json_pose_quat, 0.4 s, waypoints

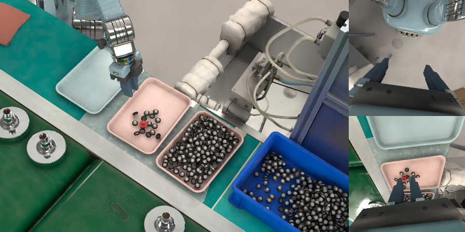R 151 -642 119, 13 -17 -98, 65 76 -5, 20. L 312 -19 188, 0 0 -100, 0 100 0, 94. Camera -7 -1632 1511, 16 53 -83, 98 -18 8
{"right": {"position": [0.151, -0.642, 0.119], "rotation": [0.091, 0.340, 0.934, -0.058], "gripper": 0.020}, "left": {"position": [0.312, -0.019, 0.188], "rotation": [0.001, 0.000, -1.000, -0.001], "gripper": 0.094}}

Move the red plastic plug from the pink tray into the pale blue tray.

{"right": {"position": [0.189, -0.713, 0.077], "rotation": [0.147, 0.521, 0.835, -0.093]}}
